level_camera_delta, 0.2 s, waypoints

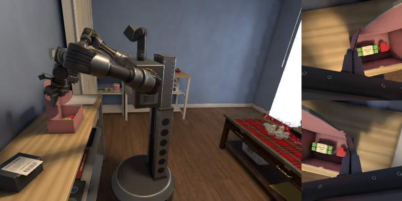R -555 373 1071, -33 92 -19, -53 -2 85, 2. L -519 372 840, -38 92 8, 25 2 97, 2. Base. Camera 569, 2 36 93, 100 -5 0

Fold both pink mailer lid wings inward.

R507501491498528503498 L504501512501472502498 B500500501
